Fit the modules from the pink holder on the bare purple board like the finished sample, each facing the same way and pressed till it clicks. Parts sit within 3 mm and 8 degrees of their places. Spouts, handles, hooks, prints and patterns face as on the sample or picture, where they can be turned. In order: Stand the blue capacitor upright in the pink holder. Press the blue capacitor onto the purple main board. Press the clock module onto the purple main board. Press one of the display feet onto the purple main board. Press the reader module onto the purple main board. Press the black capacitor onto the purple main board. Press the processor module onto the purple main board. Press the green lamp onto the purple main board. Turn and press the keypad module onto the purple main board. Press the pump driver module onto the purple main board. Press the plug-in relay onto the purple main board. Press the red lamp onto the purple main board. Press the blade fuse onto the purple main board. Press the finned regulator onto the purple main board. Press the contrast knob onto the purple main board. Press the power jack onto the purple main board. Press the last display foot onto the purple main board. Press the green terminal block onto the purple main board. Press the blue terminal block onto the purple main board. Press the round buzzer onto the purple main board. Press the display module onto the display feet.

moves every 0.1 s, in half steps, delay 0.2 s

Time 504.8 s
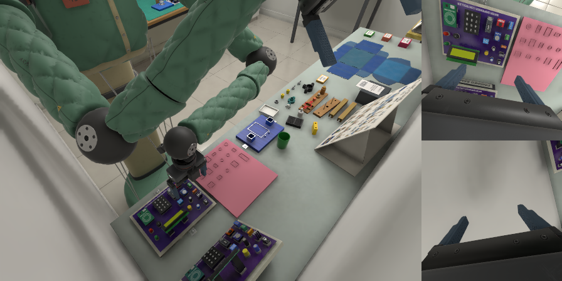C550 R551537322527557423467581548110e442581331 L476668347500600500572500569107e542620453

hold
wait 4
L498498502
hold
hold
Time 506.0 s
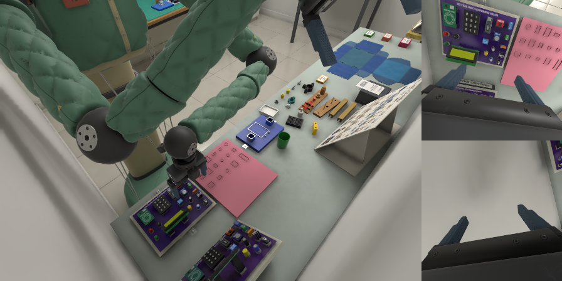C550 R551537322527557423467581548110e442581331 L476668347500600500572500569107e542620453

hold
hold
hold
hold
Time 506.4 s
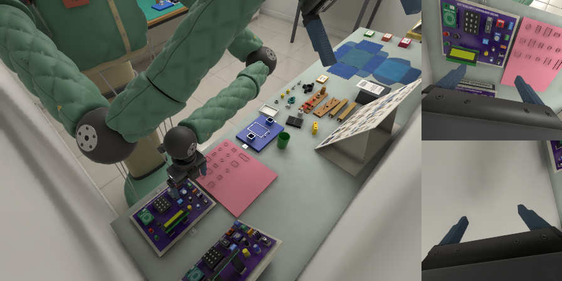C550 R551537322527557423467581548110e442581331 L475668347500600500572500569107e542620453

done
